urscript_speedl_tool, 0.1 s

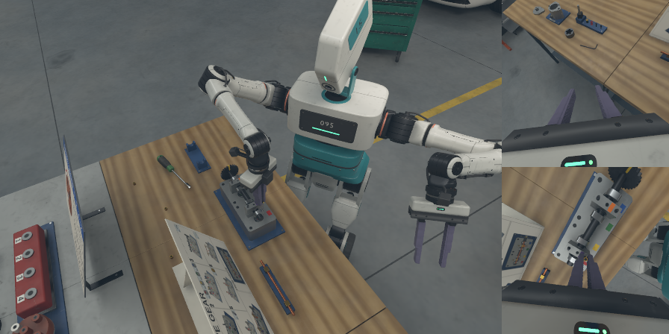R -11 895 672, 1 100 0, 63 -1 78, 9. L 440 833 409, -6 82 -57, -96 10 25, 50. Base. Camera 1025, -4 73 68, 100 5 0

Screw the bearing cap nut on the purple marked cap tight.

speedl(in_tool([0.000, 0.001, 0.000, 0.08, -0.01, 0.00]), a=5) # right
rq_move(207) # right
speedl(in_tool([0.000, 0.000, 0.000, 0.00, 0.00, 0.00]), a=5) # left
rq_move(156) # left
set_base([0.000, 0.000, 0.00])
